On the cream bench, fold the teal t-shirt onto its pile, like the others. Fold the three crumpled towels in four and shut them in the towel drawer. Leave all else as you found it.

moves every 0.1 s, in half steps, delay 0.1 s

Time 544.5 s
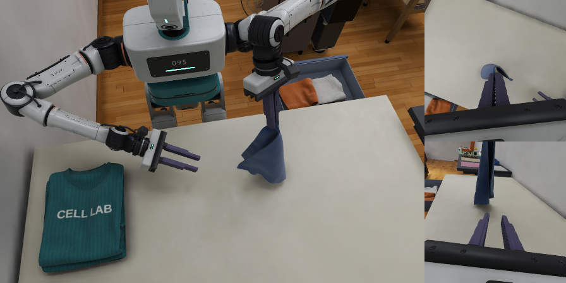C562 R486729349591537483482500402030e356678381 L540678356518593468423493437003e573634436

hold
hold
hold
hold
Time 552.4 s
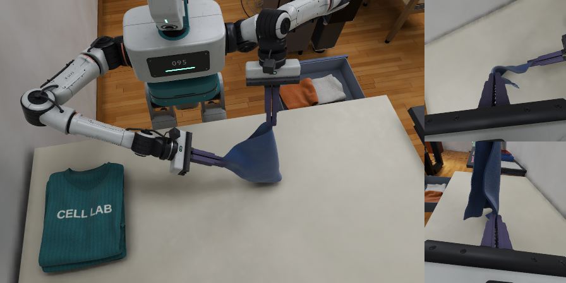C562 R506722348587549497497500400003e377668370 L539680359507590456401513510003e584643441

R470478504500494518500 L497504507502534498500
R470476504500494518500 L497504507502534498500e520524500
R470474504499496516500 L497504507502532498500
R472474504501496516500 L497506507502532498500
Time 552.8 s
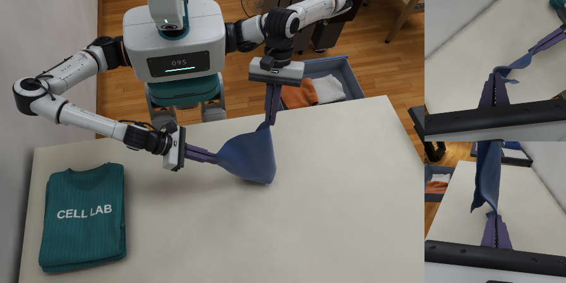C562 R499716349579561500501499400003e376661374 L539681360497590456409515538003e588647441

R471474506501494516500 L498506509501534496500
R473472508499494516500 L500504508501534496500
R475470505499494516500 L500504508502532498500
R475470507499494516500 L497506507502532498500
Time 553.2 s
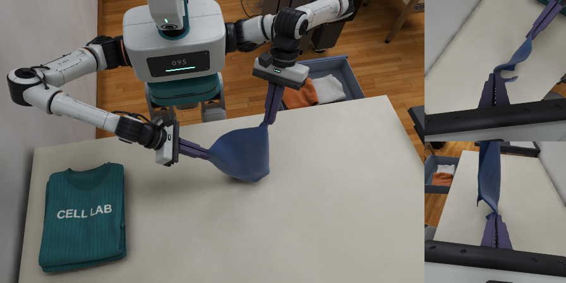C562 R493711350572569503504500400003e376655377 L538682362490590459420517557003e591651442

R475472509498496519500 L497506507502532500500
R475470509496496519500 L498504509504532501500e509520494
R478470511496494519500 L498504509505532503500e509520492
R477468509494494520500 L498506509505534503500e509518492
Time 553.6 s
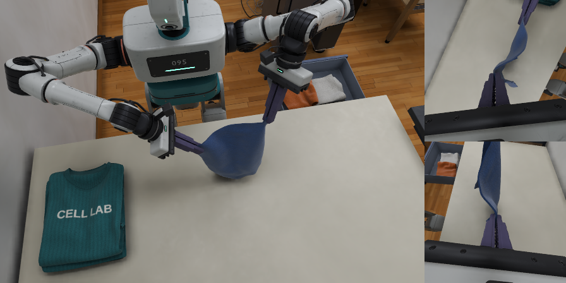C562 R488704352562579503508498400003e378649380 L538683364480591464436516576003e592655441

R475466509494496520500 L498506509505534503500
R476466511494496522500 L498508511505532505500
R478464513494494522500 L496508511505532505500
R480464514494494520500 L498506509503532504500
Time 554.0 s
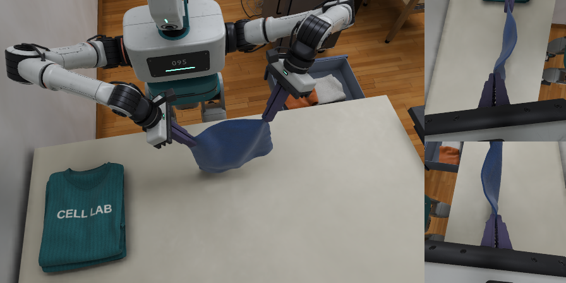C562 R482696355547588502513495401003e382642384 L537685366468592475460510591003e594657439

R480466512495496517500e521468522 L498506509503530504500
R480468512495496517500 L500506508505528503500
R486474509495496515500 L500506508505522503500
R491480506496498511500 L499504504502516502500
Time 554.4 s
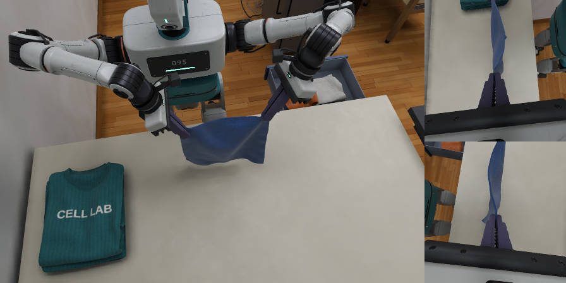C562 R478689357535594499516493402003e386636389 L537686368462591485479507598003e594659437

R495490503
L500500500500502500500
hold
R500500500
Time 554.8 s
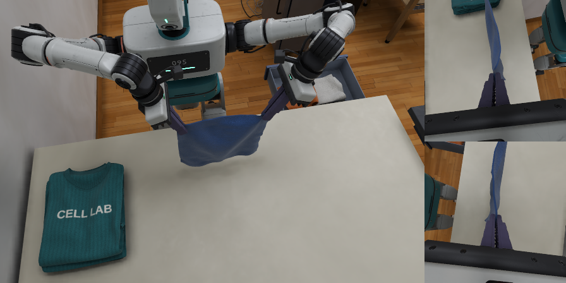C562 R477687358533594499516493402003e387635389 L537686368461591487483507598003e594659437

hold
R500500500500498500500
hold
hold
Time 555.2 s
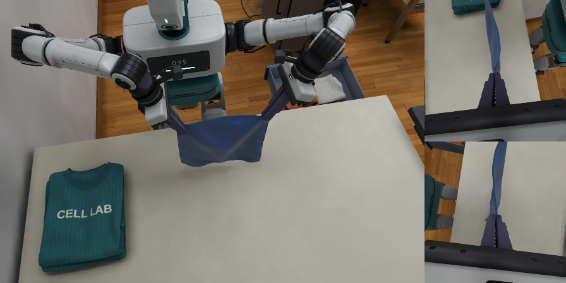C562 R477687358533594499517493402003e387635389 L537686368461591487483507598003e594659437

hold
hold
hold
hold
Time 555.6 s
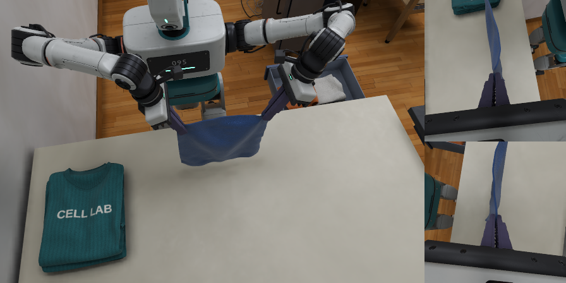C562 R477687358533594499517493402003e387635389 L537686368461591487483507598003e594659437

hold
hold
hold
hold
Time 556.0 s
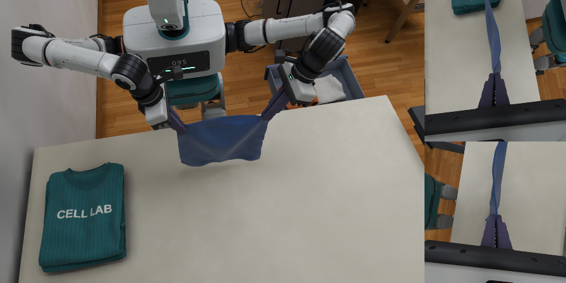C562 R477687358533594499517493402003e387635389 L537686368461591487483507598003e594659437

hold
hold
hold
hold
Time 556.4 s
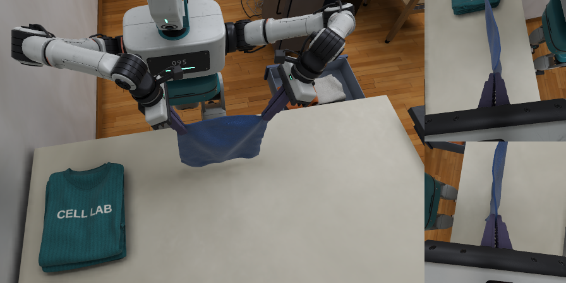C562 R477687358533594499517493402003e387635389 L537686368461591487483507598003e594659437

hold
hold
hold
hold
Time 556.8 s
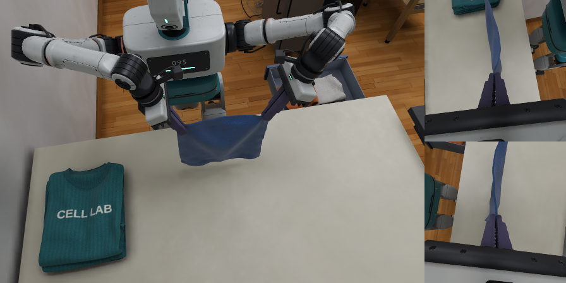C562 R477687358533594499517493402003e387635389 L537686368461591487483507598003e594659437

hold
hold
hold
hold
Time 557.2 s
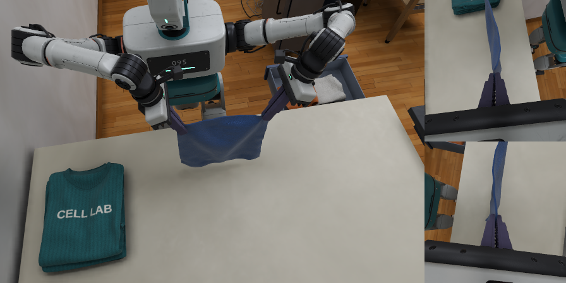C562 R477687358533594499517493402003e387635389 L537686368461591487483507598003e594659437

hold
hold
hold
hold
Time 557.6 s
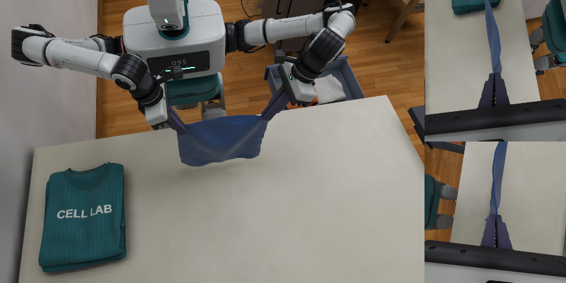C562 R477687358533594499517493402003e387635389 L537686368461591487483507598003e594659437

hold
hold
hold
hold
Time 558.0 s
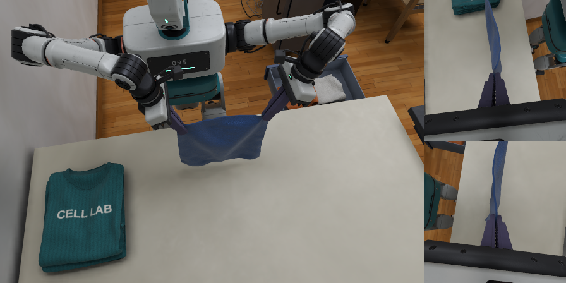C562 R477687358533594499517493402003e387635389 L537686368461591487483507598003e594659437

hold
hold
hold
R497508505 L501508506
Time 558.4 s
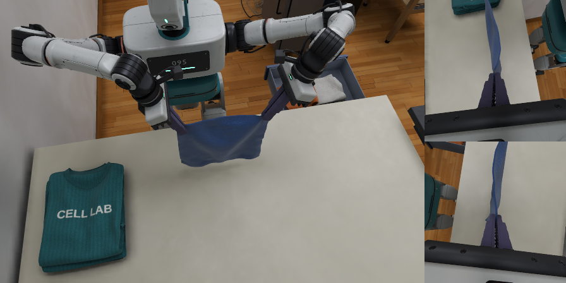C562 R477687358533594499517493402003e387635389 L537686368461591487483507598003e594659437

R496518509 L500518510
R496526511502500500500 L500528512502502500500
R496534509 L502534510
R495538503504500501500 L501538506504500501500
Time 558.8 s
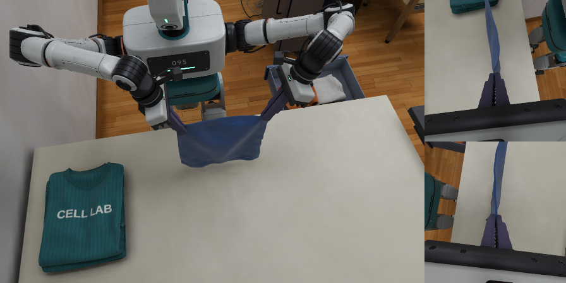C562 R477692360533594500517494402003e385636388 L537691370461591488483506598003e595662439

R497538496504500501500 L502540500504500501500
R502538487504500501500 L503538487504500501500
R503536477504500501500 L503536477506500501500e500512480
R504534471506500501500 L505536473506500501500
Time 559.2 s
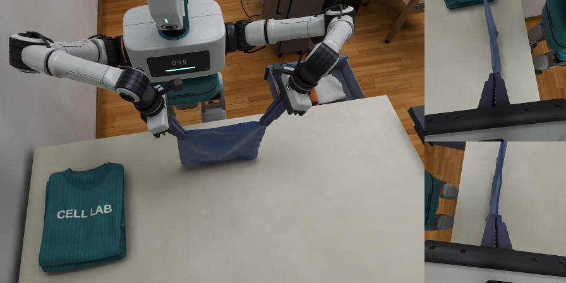C562 R476700358532595503517497401003e385639385 L538699369460591490483503598003e596664437

R506534468 L506534468504500501500
R506532470 L506532468
R506530470e516512487 L506530468e491492486
R506530468e516512487 L506530468e491490486
